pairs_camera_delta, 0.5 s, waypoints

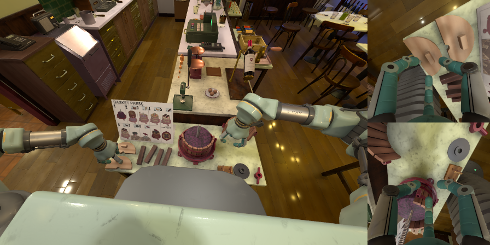R 221 80 623, 1 54 84, -35 79 -51, 40, tips 0 -28 147, 25 14 147, -24 14 147. L -353 186 682, 1 58 81, 2 -81 58, 47, tips 0 32 147, 27 -16 146, -27 -16 146. Base. Head 5 54. Camera 1388, 0 -58 -81

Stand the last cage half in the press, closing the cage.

R: position x=+153 y=-116 z=+118 rotation rx=-2.4 ry=+13.2 rz=+19.9 grip=-1 index index_x=+0 index_y=+0 index_z=+0 middle middle_x=+0 middle_y=+0 middle_z=+0 | L: position x=+0 y=+0 z=+0 grip=+1 thumb thumb_x=+0 thumb_y=+0 thumb_z=+0 index index_x=+0 index_y=+0 index_z=+0 middle middle_x=+0 middle_y=+0 middle_z=+0 | base forward=+0 left=+0 turn_left=+0.0
